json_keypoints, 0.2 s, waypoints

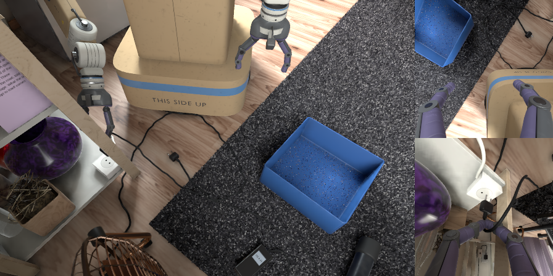R 528 -164 185, 67 11 -74, -16 99 0, 0, tips 0 -3 143, 0 6 146. L 310 274 322, -1 -2 -100, 5 -100 2, 110, tips 0 63 146, 0 -63 147. Camera 902 217 792, -57 -10 -82, -15 99 -1
{"right": {"points": [448.2, -177.0, 273.5, 529.9, -173.7, 185.2, 526.7, -153.9, 185.2], "thumb": [0.0, -3.2, 143.0], "index": [0.0, 5.7, 145.6]}, "left": {"points": [311.4, 276.4, 442.2, 312.7, 209.4, 323.4, 306.6, 339.0, 321.1], "thumb": [0.0, 63.5, 146.4], "index": [0.0, -62.9, 147.0]}}

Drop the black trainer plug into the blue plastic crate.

{"right": {"points": [435.0, -182.2, 277.3, 516.7, -173.3, 189.3, 512.4, -153.8, 189.6], "thumb": [0.0, 25.4, 122.3], "index": [0.0, -38.2, 106.6]}, "left": {"points": [329.0, 280.7, 435.8, 333.3, 214.3, 320.5, 314.4, 327.6, 312.1], "thumb": [0.0, 57.2, 145.9], "index": [0.0, -52.6, 146.6]}}
